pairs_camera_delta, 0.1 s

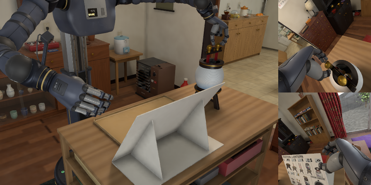R -97 9 685, 73 25 64, 56 34 -76, 34, tips 15 23 125, 21 71 125, 4 71 125, -12 72 122, -28 74 109. L 393 -248 1247, 0 91 40, -97 9 -21, 32, tips 15 -23 124, 23 -70 125, 6 -70 125, -10 -40 66, -22 -39 60. Base. Camera 618, 1 -91 -41

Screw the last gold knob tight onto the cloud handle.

R: position x=+0 y=+0 z=+0 grip=+1 thumb thumb_x=+0 thumb_y=+0 thumb_z=+0 index index_x=+0 index_y=+0 index_z=+0 middle middle_x=+0 middle_y=-1 middle_z=+0 ring ring_x=+0 ring_y=+0 ring_z=+0 little little_x=+0 little_y=+0 little_z=+0 | L: position x=+0 y=+1 z=+0 rotation rx=+0.8 ry=-25.7 rz=-11.2 grip=-1 thumb thumb_x=+0 thumb_y=+0 thumb_z=+0 index index_x=+0 index_y=+0 index_z=+0 middle middle_x=+0 middle_y=+1 middle_z=-1 ring ring_x=+0 ring_y=+0 ring_z=+0 little little_x=+0 little_y=+0 little_z=+0 | base forward=+0 left=+0 turn_left=+0.0
